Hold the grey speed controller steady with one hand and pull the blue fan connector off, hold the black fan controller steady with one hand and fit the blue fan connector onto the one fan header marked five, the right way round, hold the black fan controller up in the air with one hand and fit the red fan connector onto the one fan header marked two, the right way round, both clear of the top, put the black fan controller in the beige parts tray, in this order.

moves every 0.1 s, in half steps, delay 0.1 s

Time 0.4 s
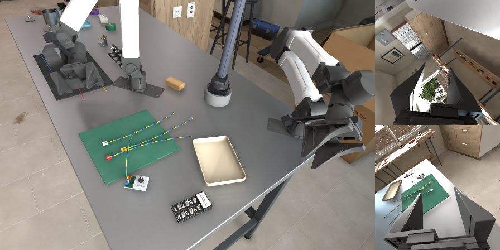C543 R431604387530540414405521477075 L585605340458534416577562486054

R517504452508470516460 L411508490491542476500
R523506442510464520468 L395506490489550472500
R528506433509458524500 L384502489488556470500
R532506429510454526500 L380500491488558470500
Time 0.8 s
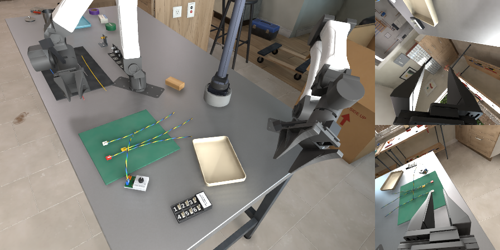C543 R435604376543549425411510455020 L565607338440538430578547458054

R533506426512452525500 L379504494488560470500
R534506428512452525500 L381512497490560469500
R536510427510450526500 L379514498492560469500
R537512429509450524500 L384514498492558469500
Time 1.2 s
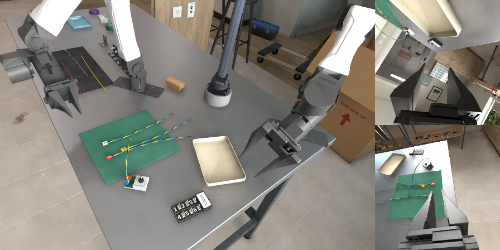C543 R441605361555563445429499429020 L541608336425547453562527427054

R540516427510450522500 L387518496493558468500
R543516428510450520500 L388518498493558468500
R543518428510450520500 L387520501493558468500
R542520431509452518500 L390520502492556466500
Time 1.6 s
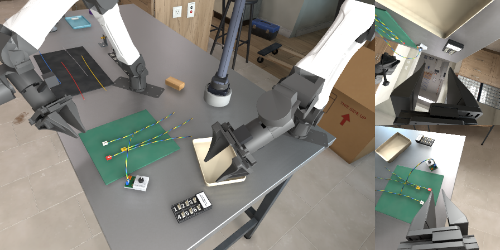C543 R449608346559574468457495410020 L518610334422559479533511406054

R540520441509456514500 L392522501494556465500
R540522454510464511500 L394520500492554466500
R537524467508474507500 L405524501494550469500
R537526476506484504500 L419526503496542473500
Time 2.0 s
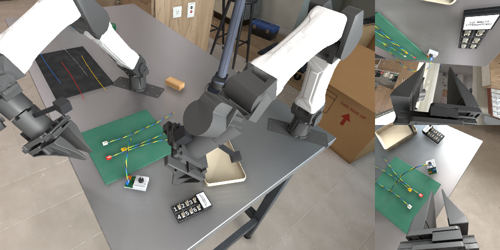C543 R456612336558580486480497402020 L496612332432573501499500400054

R537528484504490500500 L442536504499530479500
R534526492504494500500 L462548505500516487500
R528522498 L480550505500506491500
R521518499504498498500 L491542504
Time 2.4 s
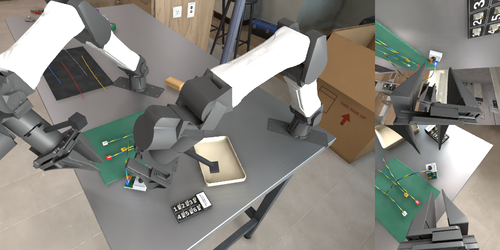C543 R463616334559580490485499401020 L487620333440579509485500401054

R513512500 L495524503
L498512501
R502502499
hold
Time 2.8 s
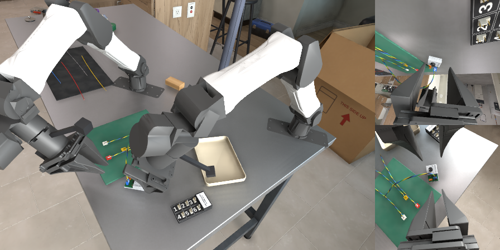C543 R464618334559580492486500401020 L486622333440580508485499401054

hold
R504502500 L495502504500500500500
R509506500499502503500 L486496509497502504500
R516512501 L479498512495502504500
R523518502500502504500 L476506514494502505500
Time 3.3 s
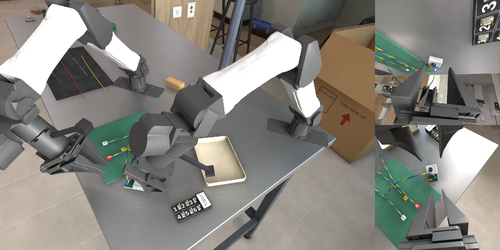C543 R465619334558581491485500401020 L485622334439579508484498401054

R524518499 L481518511495502504500
R522516500500502504500 L490528507
R516514501 L497532504
R512510501 L500530500
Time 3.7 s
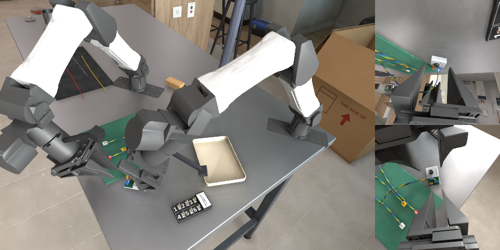C543 R469623334557582491484500401020 L481625336437578507483496402054

R507504501 L503522501
R504500500
hold
L500508500500500500460
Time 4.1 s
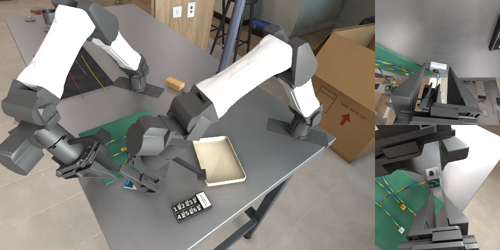C543 R471624334557582491484500401020 L481627336437577507483495402054

L500508500500500500460
L501508502499500498462
R500498500499500503500
hold
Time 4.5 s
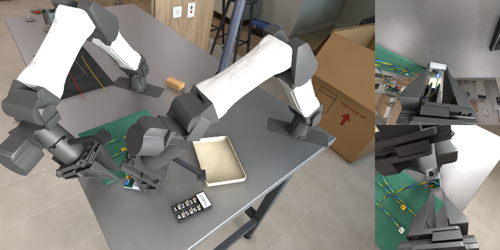C543 R471624334556582491484500401020 L481628336437577507483495402034

hold
R504498500500500500500
R508504498
R513508498499498498500
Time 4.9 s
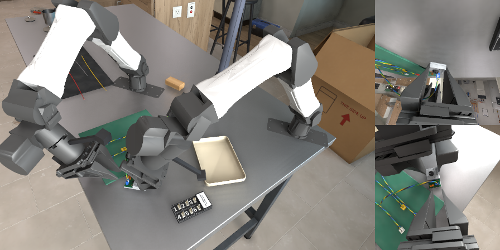C543 R471625334556582491484501401020 L481628336437577507483495402034

R516510497
R519512498
R519514498
R520514499
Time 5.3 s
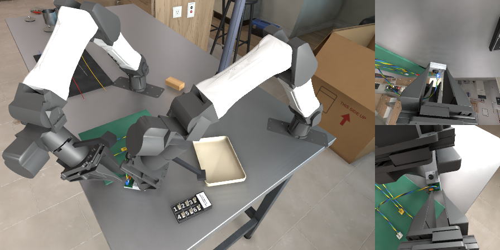C543 R474626333556582491485500401020 L481628336437577507483495402034

R517510498500500500500
R515508499
R509506500
hold
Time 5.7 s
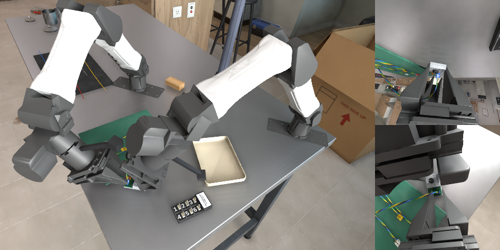C543 R477628333556582491485500401020 L481628336437577507483495402034

hold
R502498499500500500480
hold
hold
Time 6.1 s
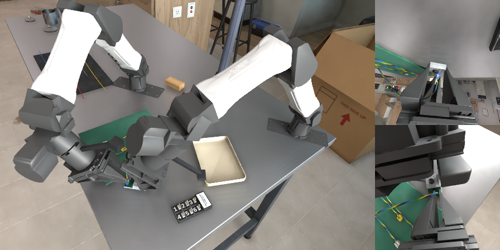C543 R476628333556582491485500401009 L481628336437577507484495401034

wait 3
R502486495496500497500 L541548511507496479500
R504474489492502493500 L577586521514492460500
R508462485489502490500 L604612532518492445500
R509448482486502489500 L628632540522492434500
R508436480484502485500 L648644544522490425500
R509426478481502485500 L665656547525490417500
R508418474479502484500 L672660548525490415500
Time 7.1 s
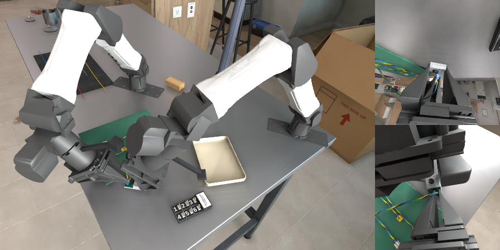C543 R476627333557581490484500401009 L483629336439579507484496401034

R505412473476502483500 L670658549526490416500
R500408471475504481500 L638634538521490432500
R491420476477502484500 L598606528516492450500
R484458490489500490500 L556566515508496472500
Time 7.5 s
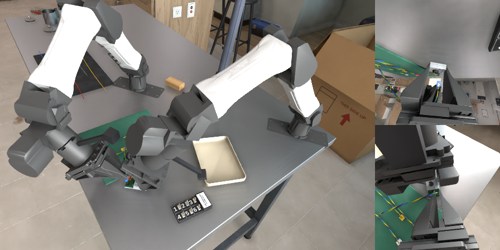C543 R476619331561577484483494402009 L483629336439579507484497401034

R479484503 L519530507504498489500
R484492503 L516526506503498492500
L517526503
hold
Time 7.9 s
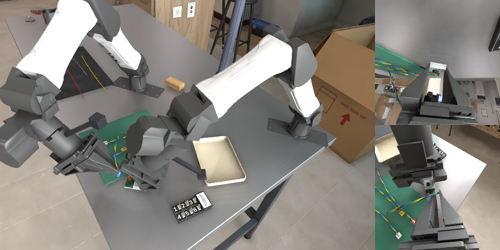C543 R472614330564574480483489402009 L482628336437578507484495401034

hold
R496498500 L507514505502500495530
R491494500 L501504502502502499500
R482484500 L502504499
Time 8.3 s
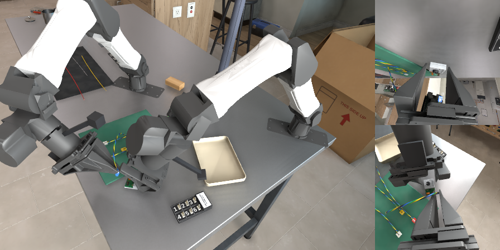C543 R472614330564574480483489402009 L482628336437577506484495401059

R474476501500500500500 L502504504
R468466502500502500500 L506496499499498498500
R466460503498502501500 L512484497
R472456502496506500500 L522462494
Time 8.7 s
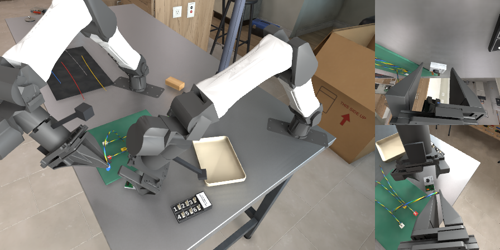C543 R466607331563575480482489402009 L483627335438578506484496401064

R482456500491510500500 L528442493500496500500
R491458500489510501500 L542436491502486499500
R496462502489510501500 L559444489503474496500
R498470501491508500500 L583456484504458494500
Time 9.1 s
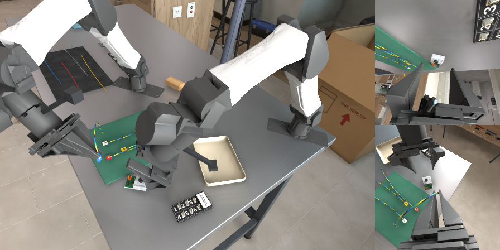C543 R463600331562573472476483404009 L491616334438579502493497400064

R500480500494506501500 L597470480505446493500
L603482470507444488500
L598492464507448481500
L580504459504456480500
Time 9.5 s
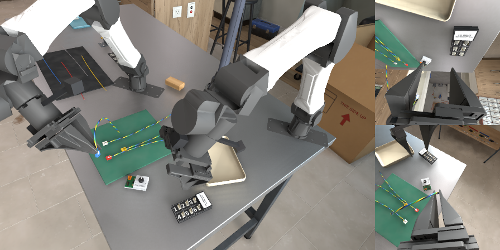C543 R463598330561573468474481405009 L510612328448584484529500404064

L561514462502466481500
L534528473501480488500
L509540482
L496540491501496497500
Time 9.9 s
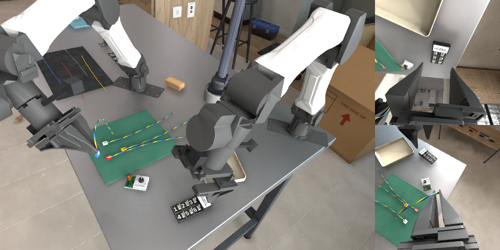C543 R463598330561573468474481405009 L517617322458588478543498410064

L495532498
L499518498
hold
hold
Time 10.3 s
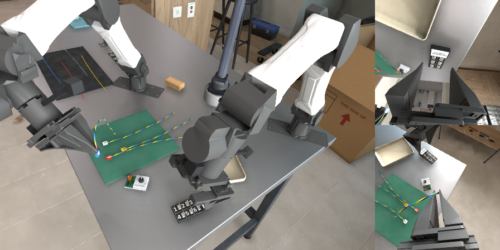C543 R463598330561573468474481405009 L517620322459588478544498410064

hold
L496512500500502500500
L488518499
L485528496500502500500
L484532494
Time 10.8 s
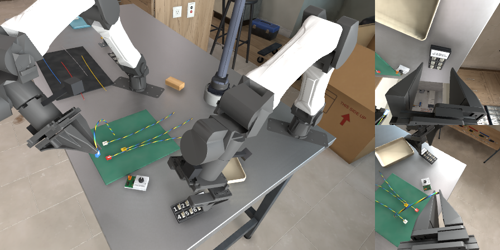C543 R463598330561573468474481405009 L515623322459588478543498410064

L488532494501502502500
L492528497
L494524501
L500520500
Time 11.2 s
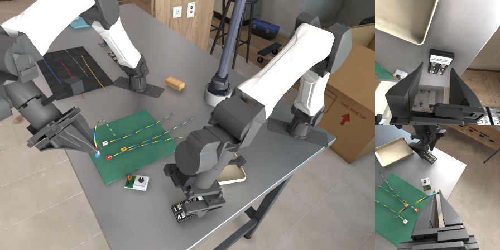C543 R463598330561573468474481405009 L513628321458588478542498409064

hold
L503510501
hold
L499508503500500500460
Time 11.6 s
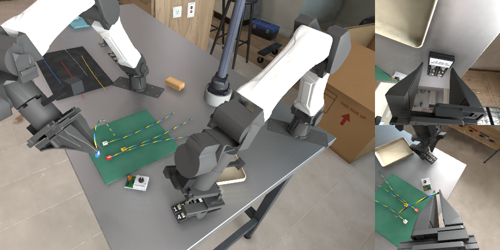C543 R463598330561573468474481405009 L513629321458588478542498409064

L499506503500500500460
L503506501502500499460
L503508501502500499490
L500506504501502497490
L502506504501500497490
L503506501
L503506501502500499500
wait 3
L501490502
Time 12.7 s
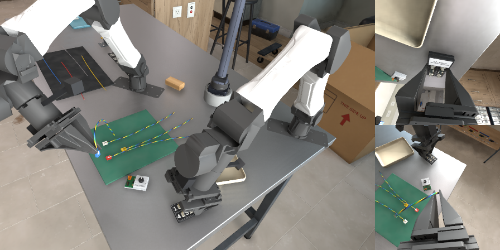C543 R463598330561573468474481405009 L513629321457588478542498409044

L499470503500500500500
L497444499499494503500
L495426498499486503500
L491432500501462506500
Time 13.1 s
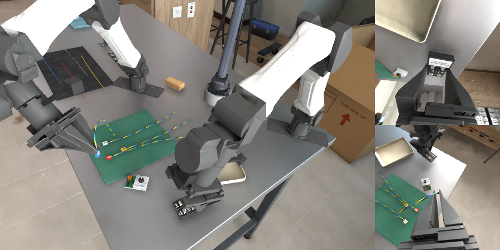C543 R463598331561573468474481405009 L514622321459589477546498411044

L490456503502436508500
L493480508503420507500
L493492508503416507500
L493492508503416507500
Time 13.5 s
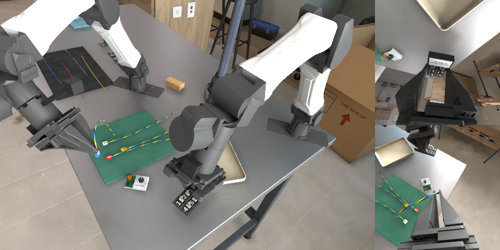C543 R463598330561573468474481405009 L513617323472588462583503444044

L492494506503414507500
L493496508503414507500
L495498509503414507500
L496498511505414506500
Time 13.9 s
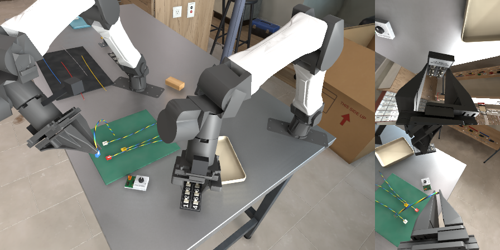C543 R463598331561573468474481405009 L512617325493589455600508500044

L494498510504416505500
L494500510504416505500
L494508512504422503500
L497532508504442498500
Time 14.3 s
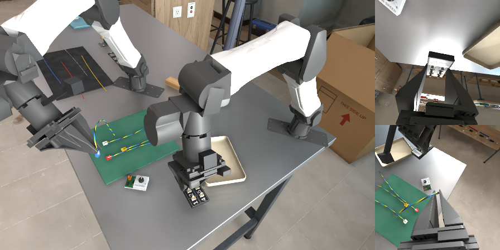C543 R463598331561573468474481405009 L511618327515591461583510555044

L495556504505466493500
L499562503505486491500
L501552502504494494500
L501536502503498496500
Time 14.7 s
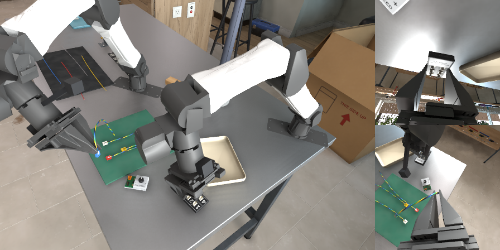C543 R463598331561573468474481405009 L511629328525591467574504567044

L499526503
L502518504
hold
hold
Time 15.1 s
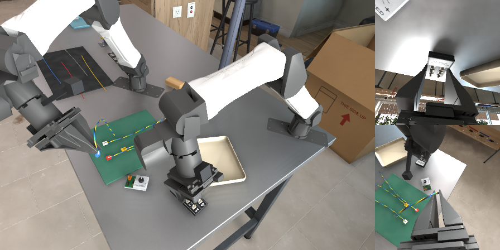C543 R463598331561573468474481405009 L510630328524591467574505567044

L499506503502500499520
L495500503500502500500
L494498501
L496498500
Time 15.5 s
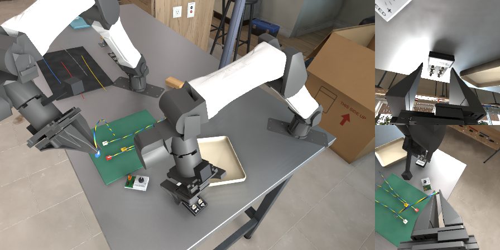C543 R463598331561573468474481405009 L510630328524591467574505567064

L500490500499500503500
L501476502499502503500
L502448504497510504500
L501426502494520505500
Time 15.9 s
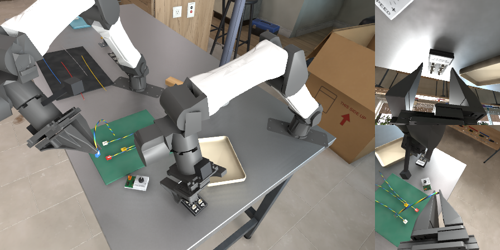C543 R463598331561573468474481405009 L510626328523591466576506565064

L499434498489542505500
L502458495486562502500
L503480492486574498500
L503488492485580496500
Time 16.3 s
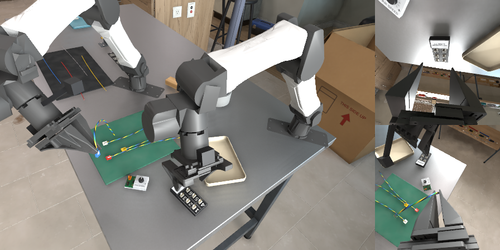C543 R463598331561573468474481405009 L511616327506588453594511533064

L499490494485582496500
L500488496486580498500
L500486496486580498500
L501486497486580498500
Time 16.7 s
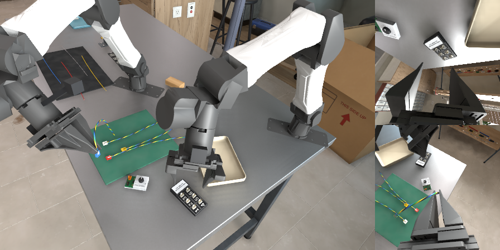C543 R463598331561573468474481405009 L510615326480583449597509477064

L501490497487580500500
L501492497487580502500
L503496496487578502500
L505496496488578503500
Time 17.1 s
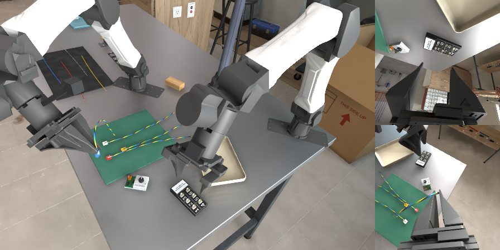C543 R463598331561573468474481405009 L511614326454579460570504429064

L507500497491578504500
L510504497491578504500
L509504496492576506500
L507500492495574507500
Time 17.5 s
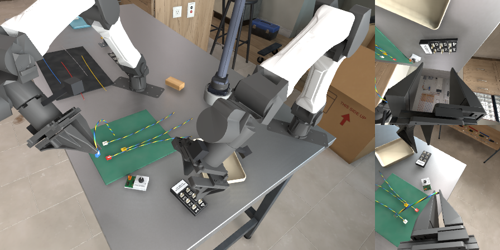C543 R463598331561573468474481405009 L512614325436576485524500403064

L508504489496574506500
L509510491496574506500
L512514492496574506500
L515512490499574507500
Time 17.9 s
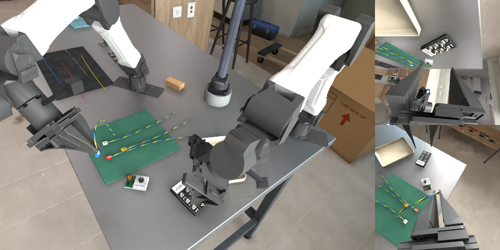C543 R463598331561573468474481405009 L514616323433573517473497404064

L515510490499570507500
L514510491499566507500
L513514494498554505500
L509520496500540504500
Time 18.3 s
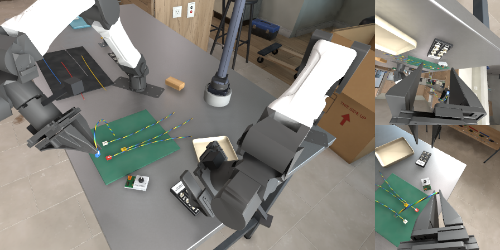C543 R463598331561573468474481405009 L516618321444570543434493425064

L506526499501522502500
L502528499
L502518499502502499500
hold
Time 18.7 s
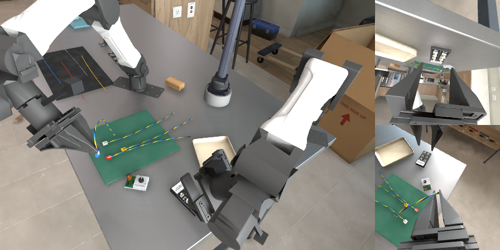C543 R463598331561573468474481405009 L517622321448570549427492432064

hold
L499504498
hold
hold
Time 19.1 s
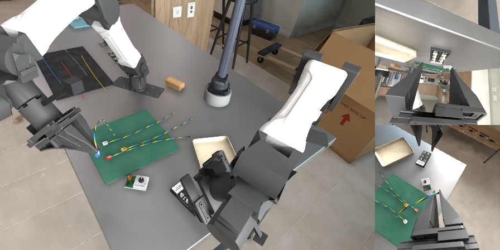C543 R463598331561573468474481405009 L517622321448570549426493433064

L495512504500500500500
L490520511
L491532513499498498500
L492536511
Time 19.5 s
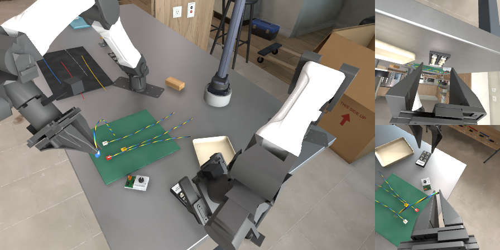C543 R463598331561573468474481405009 L516626322448570549427493432064

L495530507
L496518502
L498510501
L498508501500500500460
